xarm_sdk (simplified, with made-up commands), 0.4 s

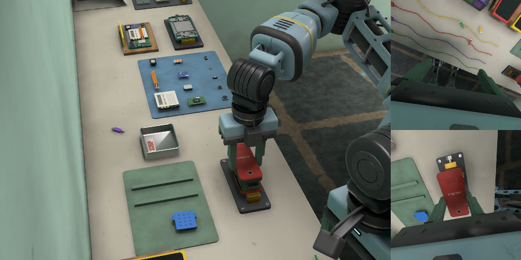R 351 -463 75, 1 0 -100, -98 21 -1, 47. L 430 -46 242, 0 0 -100, 0 -100 0, 110. Camera 777 227 805, -32 -71 -62, -91 42 -2
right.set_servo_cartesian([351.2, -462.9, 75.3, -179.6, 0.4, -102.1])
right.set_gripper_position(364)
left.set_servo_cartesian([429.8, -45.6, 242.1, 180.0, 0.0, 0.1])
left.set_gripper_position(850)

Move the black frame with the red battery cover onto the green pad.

right.set_servo_cartesian([392.9, -475.9, 79.5, -179.6, 0.4, -102.2])
right.set_gripper_position(280)
left.set_servo_cartesian([430.0, -45.7, 241.9, 180.0, 0.0, 0.1])
